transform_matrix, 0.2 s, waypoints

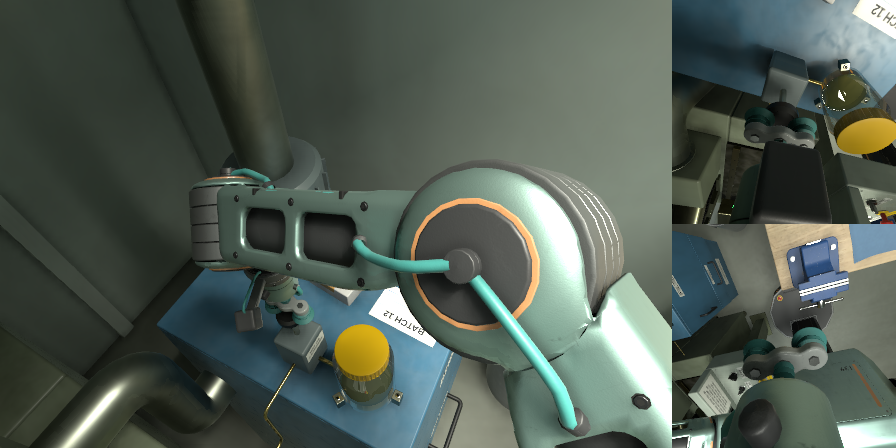R 383 63 1321, 0 0 -100, 0 -100 0, 40. L 332 770 1009, -1 0 -100, 7 -100 0, 40. Camera 125 501 1537, 54 40 -74, 48 -87 -12
right matrix: 1.000 0.000 0.001 0.383 0.000 -1.000 0.000 0.063 0.001 0.000 -1.000 1.321; gripper: 0.040
left matrix: 0.998 0.065 -0.008 0.332 0.065 -0.998 -0.004 0.770 -0.008 0.003 -1.000 1.009; gripper: 0.040

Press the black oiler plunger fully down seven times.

left matrix: 0.998 0.065 -0.009 0.332 0.065 -0.998 -0.004 0.770 -0.009 0.004 -1.000 0.994
